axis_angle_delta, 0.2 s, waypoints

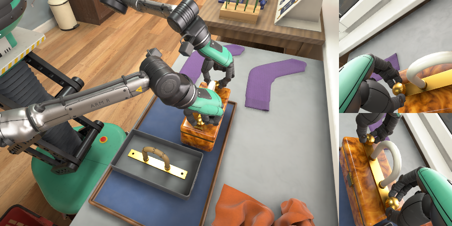R 636 -16 846, 0 0 -100, 80 60 0, 17, tips 15 30 124, 23 62 124, 6 63 125, -10 40 64, -21 39 57. L 652 139 845, 0 0 -100, -99 -14 0, 17, tips 16 -32 123, 23 -65 125, 6 -63 124, -10 -41 63, -21 -39 57. Camera 662 -340 1270, -20 60 -78, 96 29 -3

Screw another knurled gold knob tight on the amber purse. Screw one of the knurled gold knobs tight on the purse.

right position: 0.0 0.1 0.1; rotation: 0.00 0.00 -1.00 21.8; gripper: 0.2; thumb: 0.2 1.9 -0.6; index: -0.1 -0.7 -0.2; middle: 0.0 -1.0 -0.4; ring: 0.0 0.0 -0.2; little: 0.1 0.0 -0.1
left position: 0.0 -0.1 0.1; rotation: 0.00 0.00 -1.00 28.1; gripper: 0.3; thumb: 0.2 -1.8 -0.6; index: -0.1 0.9 -0.3; middle: 0.0 0.8 -0.3; ring: 0.0 0.0 -0.2; little: 0.0 0.0 -0.2
